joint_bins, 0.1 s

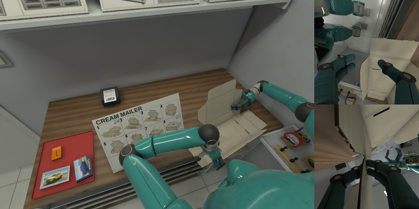R joints 68 60 -69 40 -20 100 -4, 505 -303 935, -18 93 -33, -94 -7 32, 0, tips 0 -9 143, 12 5 143, -12 6 144. L joints 73 37 -55 132 -98 90 115, 260 -8 933, -12 -30 -95, 97 17 -18, 52, tips 0 35 146, 12 -34 146, -12 -34 147. Torso joints 469. Base. Camera 105 315 1605, 62 -20 -76, -29 -96 1

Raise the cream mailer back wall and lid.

128 129 128 131 129 125 132 0 128 122 130 128 134 130 128 132 130 128 128 128 128 128 128 128 107 128 128 128 128 128 128 128 128 128 128 128 128 128
